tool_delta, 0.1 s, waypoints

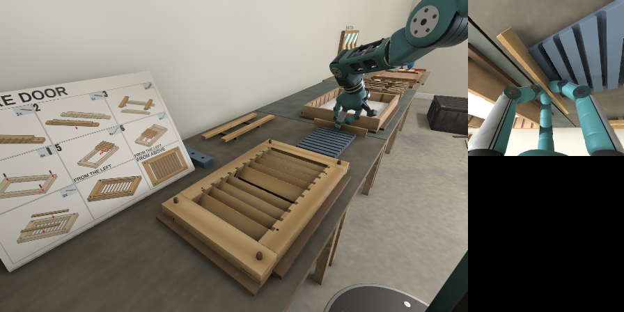R 395 317 818, -3 93 36, -99 -9 13, 3, tips 0 -8 151, 13 7 152, -6 3 152. Base. Camera 357, -1 48 88, 100 2 0

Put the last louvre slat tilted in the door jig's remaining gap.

R499500499499501499497t500512493i481489488m517490487 B500500500
